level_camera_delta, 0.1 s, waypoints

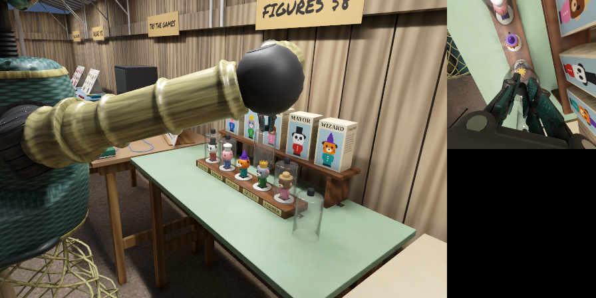R 151 238 977, 0 100 0, 100 0 3, 16. Base. Camera 505, 1 32 95, 100 -2 0

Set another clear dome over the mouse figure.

R500520500500500500492 B500500500
